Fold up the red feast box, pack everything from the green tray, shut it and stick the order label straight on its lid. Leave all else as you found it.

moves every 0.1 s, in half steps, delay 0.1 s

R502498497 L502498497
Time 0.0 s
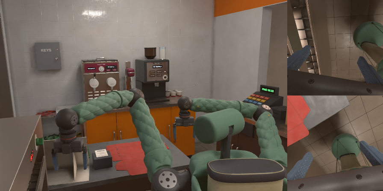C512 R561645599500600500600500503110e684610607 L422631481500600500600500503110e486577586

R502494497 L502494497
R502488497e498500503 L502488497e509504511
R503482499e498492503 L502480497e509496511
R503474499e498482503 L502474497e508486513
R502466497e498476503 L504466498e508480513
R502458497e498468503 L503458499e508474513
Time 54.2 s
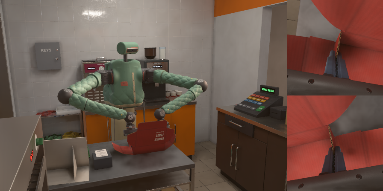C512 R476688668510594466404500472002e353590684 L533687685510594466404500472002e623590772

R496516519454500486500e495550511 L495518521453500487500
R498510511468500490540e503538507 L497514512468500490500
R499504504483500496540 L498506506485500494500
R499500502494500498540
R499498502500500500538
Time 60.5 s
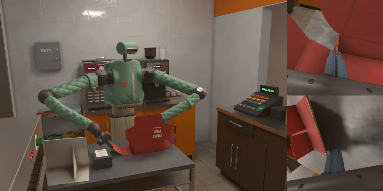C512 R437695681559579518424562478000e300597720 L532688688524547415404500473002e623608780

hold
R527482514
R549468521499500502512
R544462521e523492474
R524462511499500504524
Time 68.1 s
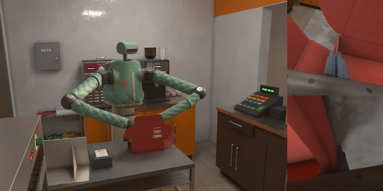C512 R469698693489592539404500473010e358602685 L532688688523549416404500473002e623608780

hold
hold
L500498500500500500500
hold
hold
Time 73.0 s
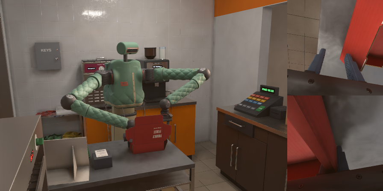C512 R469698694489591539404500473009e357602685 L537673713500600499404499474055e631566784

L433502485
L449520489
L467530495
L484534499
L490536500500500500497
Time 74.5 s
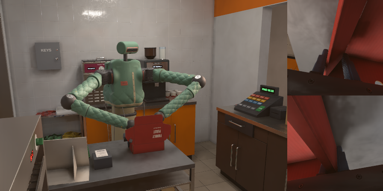C512 R468698694489592539404500473009e357601685 L523693711492595530404501474033e616579762

L507506505522500507488
L508504506508500503490
L510504507500500500490
L510502507500500500490
L509500508500500500491
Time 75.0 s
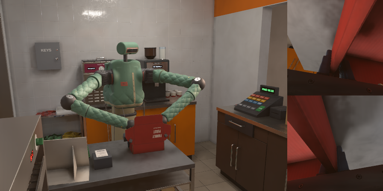C512 R468698694489591539404500473009e357602685 L525694711488590542404500474016e615584761

hold
hold
hold
L502504504501500498497
L502512504501500498497
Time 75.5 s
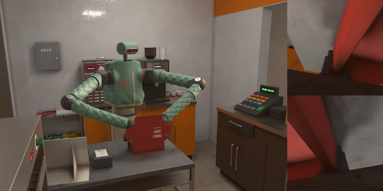C512 R469698694489591539404500472009e357602685 L526695712488590542404499474011e616584762

L502518504499502497497
L502524504
L501526503500500500500
L501528503
L499532504e486520488
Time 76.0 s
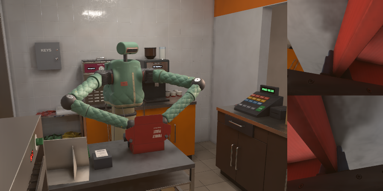C512 R469698694489591539404500472009e358602685 L526697712489590541403500474010e615585762

L499534504
L500532507
hold
hold
hold
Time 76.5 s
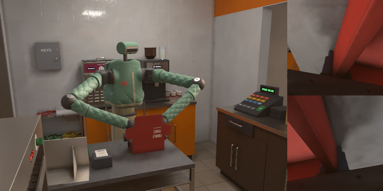C512 R469698694489591539404500472009e358602685 L526699711490592537403500474010e615585761

L498522511
R498498506 L498506511
R498494506508500503510 L498492511514496505510
R498492506 L498490511
R498494506 L498492511511498502500
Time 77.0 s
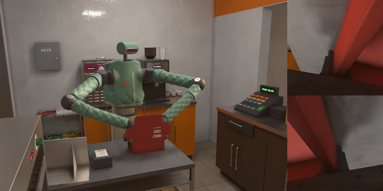C512 R469698694488591540404500472009e358602685 L526698711490592537404500474011e615585762

hold
R497492505500502500500 L497492508503500499500
R497462508482502495500 L498462506482500495500
R497426508459500489500 L498424506461500490500e526438525
R494396513449496487500 L500394507450498488500e536420539
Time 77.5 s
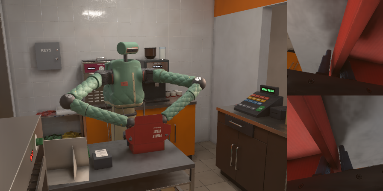C512 R468693694491594533404500473019e356600685 L526693711491594532404500473020e617583763

R482396512451492486540 L505392511458492493500
R445428489469472488540e433446520 L523408506482478512500e552468569
R402468462487450494540e409462537 L543432498508464534500e557504590
R379490443498438496536e394472551 L554446491524456550500e560526597
R373494442499436497500e397474558 L554448489529452554500e549538594
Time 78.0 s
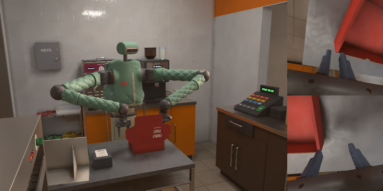C512 R454675691498600504413500450071e337584690 L531670713478597513411486456020e629569781

R369496444498434499500e402476561 L548446487529454554500
R368492446498432499500e407480565 L540446484528456551522
R366494447498430499500e412486568 L532448478528458548500
R367490443498432499500e423484566 L525450471526460547500
R369494444498432499500e431488565 L517454465525464544500
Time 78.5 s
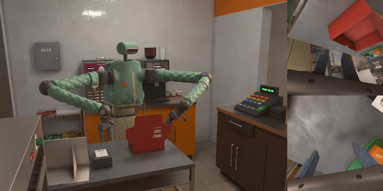C512 R424674677498600502451501413078e309578708 L542658708437576517443469424030e640577802

R369496444498432499500e436492565 L514458461524466543500
R373494444499434497500e446496560 L512456457524466543500
R376494447498434499500e455496554 L514456459522466542500e497550508
R386508454498440499500e467500541 L514456459523466540500e495570514
R410524465498452499500 L513458460525466541500e493584517
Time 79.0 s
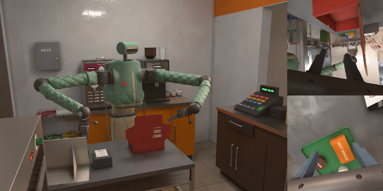C512 R388673661500600501515501401078e291575727 L546645697408540503486475404042e641586809

R450536480500472500500 L514456459524466543500e489588516
R483540493499490502500 L517458458522466542500e486588517
R500526500 L517462461520470538500e485582519
L514468466519472532500e479592517
L511470474515478527500e477586516
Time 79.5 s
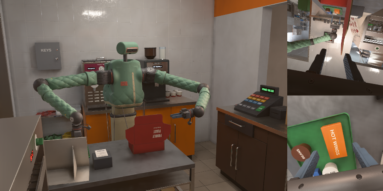C512 R378681657500600501531501405078e288576731 L550636687402511483517493402042e640606816

L506482487509486516500e482556505
hold
hold
R502498501 L501500503499500502500
hold
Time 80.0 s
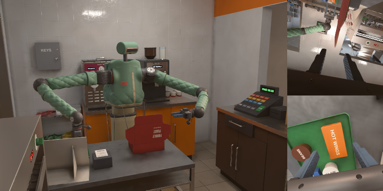C512 R378681657500600500531500405078e288576731 L551632683404501473527503404042e637616820

hold
hold
hold
L501498506
R502496504
hold
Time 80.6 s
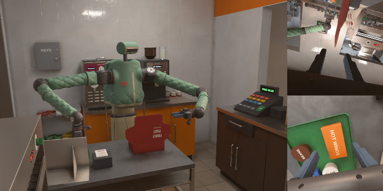C512 R378681657500600500531500405078e288576731 L551632683404500473527503404042e637617820

hold
R498534503500500500491
R494570501
R496578502
R499552502
R499526504
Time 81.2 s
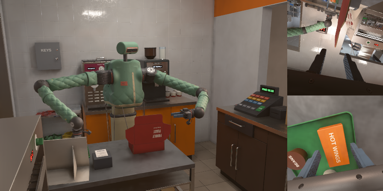C512 R378692657500600501531501405069e290579728 L552632683404500473527503404042e637617820

R499506504498500499483
R502496504 L501496506
hold
hold
R502488501500500500497
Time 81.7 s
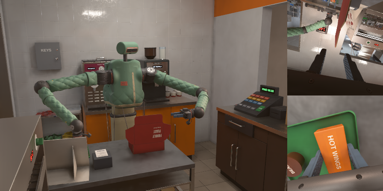C512 R378696657500600500531500405055e291580728 L551632683404500473527503404042e637616820

R502448501
R503404502
R514388507e493470507
R533402515
R570436526
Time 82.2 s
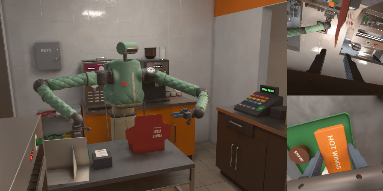C512 R379681657500600500531500405055e288577732 L551632683404500473527503404042e637616820

R603468534
R624492542502502501500
R630498543e573500414
R629498545
R630494548
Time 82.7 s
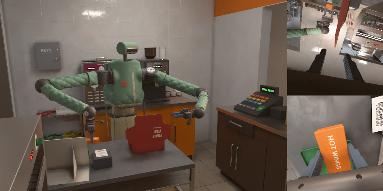C512 R401673664500600500530500405055e298575719 L552632683404500473527503404042e637617820

R629498549500502500500e595512415
R631496546e602510415
R632498544e611508416
R629498545e613514424
R629500545501502498500e619518429
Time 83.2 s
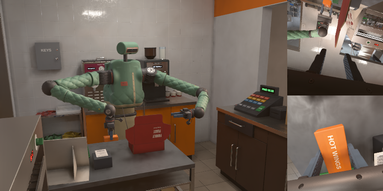C512 R438673677499600500529500404055e320577700 L552632683404500473527503404042e637617820

R630500548e628520433
R624498542498502499500e626516441
R623498540e628518447
R616500536e624520457
R616498536e627522463
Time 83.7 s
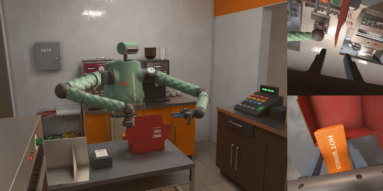C512 R471674688499600500527500404055e351580684 L552633683404500473527503404042e637617820

R614502535e625522469
R612502535e628520476
R614500535e629520482
R607500532e617518488
R567500522
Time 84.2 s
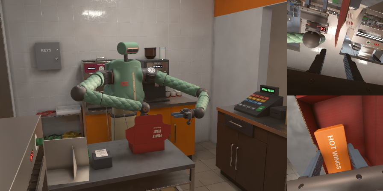C512 R501675697499600500528500404055e382584677 L552632683404500473527503404042e637617820

hold
hold
hold
hold
R499496502
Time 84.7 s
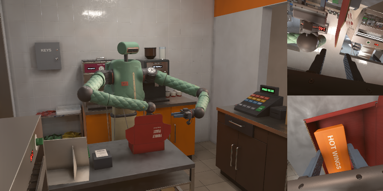C512 R510675699500600500528500404055e391585676 L552632683404500473527503404042e637616820

R500496500
R498498499
hold
hold
hold
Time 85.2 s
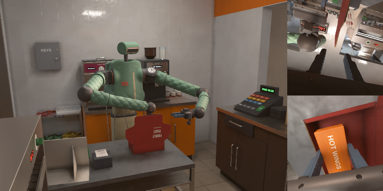C512 R510676699500600500528500404055e391585676 L552632683404500473527503404042e637616820

hold
R496532502
R496566502
R496588502
R497578501501500498500e517550507
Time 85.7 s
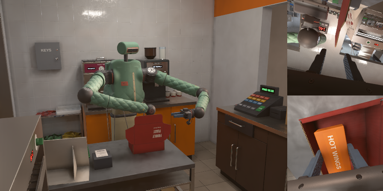C512 R510683699500600500528500404055e391590677 L552632683404500473527503404042e637617820

R496562502e515538506
R496534502
R496512502
R498502503500500500509
R499498502
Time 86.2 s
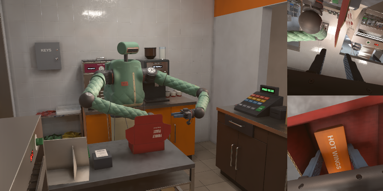C512 R509696699500600500528500404055e392597678 L552632683404500473527503404042e637616820

hold
hold
R497488501
R497448501
R494406501
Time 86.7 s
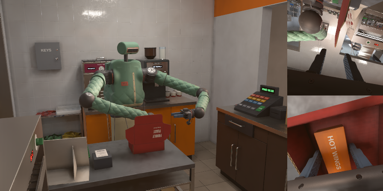C512 R510696699500600501528501404064e393597678 L552632683404500473527503404042e637617820

R482390498e478442493
R461406493e466446496
R424440480e430460503
R388472469
R365490463
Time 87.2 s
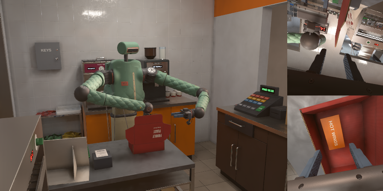C512 R502675697500600500528500404064e382584677 L552632683404500473527503404042e637616820

R366494466e379492528
R364494465e380484534
R366492469499500502513
R366494473
R364494479500498500500e378490557
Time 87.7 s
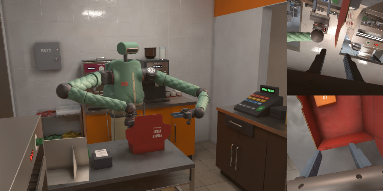C512 R468673687500600500528500404064e348580685 L552633683404500473527503404042e637617820

R362498485e384490563
R359498486500498500500e386490570
R361500490e393494575
R363496488499498502500e400494579
R361496490e402496586
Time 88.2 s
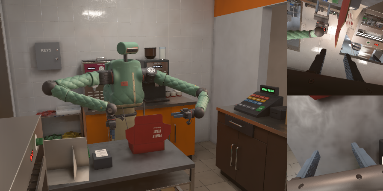C512 R437673683501600500529500404074e315577704 L552632683404500473527503404042e637617820

R364498489500498500500e410498589
R364498489500496500500e419496590
R363498488
R364496489
R364496489502498501500
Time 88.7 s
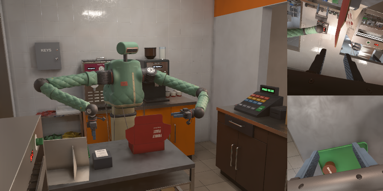C512 R398673679501600500531500405077e289575730 L552632683404500473527503404042e637617820

R366496490
R363498491499498502500
R364498489499498502500
R364496489499498502500
R369496490500498500500
